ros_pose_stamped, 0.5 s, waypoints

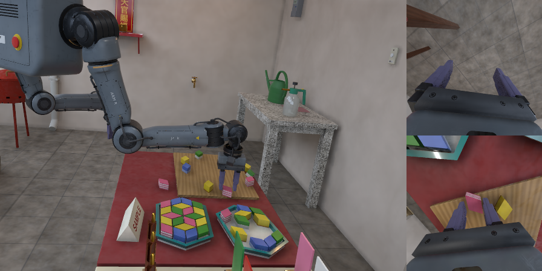R 364 -579 804, 0 0 -100, -59 81 0, 40. L 497 138 763, 0 0 -100, 0 100 0, 94. Base. Camera -658 -1090 1340, 81 51 -30, 56 -82 11
right_pose: {position: {x: 0.3640, y: -0.5788, z: 0.8045}, orientation: {x: -0.308, y: 0.952, z: 0.002, w: 0.001}}
right_gripper: {position: 0.0395}
left_pose: {position: {x: 0.4971, y: 0.1384, z: 0.7631}, orientation: {x: 0.000, y: 1.000, z: 0.000, w: 0.000}}
left_gripper: {position: 0.0940}
base: {forward: 0.0000, left: 0.0000, turn_left: 0.000}

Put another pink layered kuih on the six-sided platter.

right_pose: {position: {x: 0.3639, y: -0.5787, z: 0.8045}, orientation: {x: -0.303, y: 0.953, z: -0.002, w: -0.001}}
right_gripper: {position: 0.0345}
base: {forward: 0.0000, left: 0.0003, turn_left: 0.000}
